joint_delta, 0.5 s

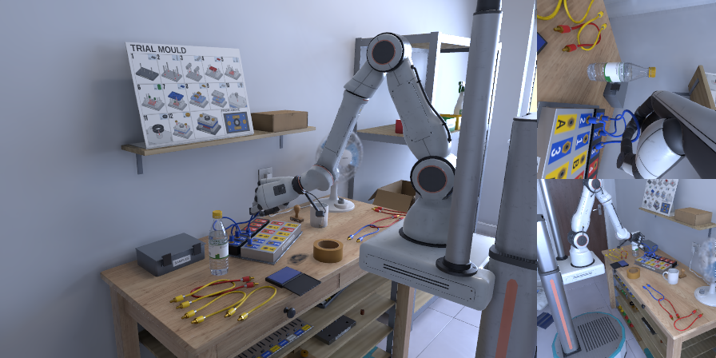R joints -9 19 139 0 -47 -44, 625 95 160, 70 -33 -64, 46 89 5, 0, tips 24 58 155, 27 73 157, 9 64 89, -14 61 80, -31 59 72. Torso joints 555. Base. Camera -311 1085 641, 65 -71 -25, -74 -67 0

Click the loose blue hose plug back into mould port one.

R513460504460540511501t501509495i502492495m500500500r500500500l501499500 B500500500
